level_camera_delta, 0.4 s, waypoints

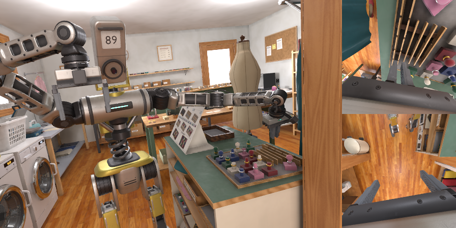R -251 61 560, 0 100 0, 90 0 43, 110. L 471 334 948, 7 93 35, -98 13 -17, 11. Base. Camera 447, -2 17 98, 99 12 0

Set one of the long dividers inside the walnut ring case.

R500500500 L507517503501498500500
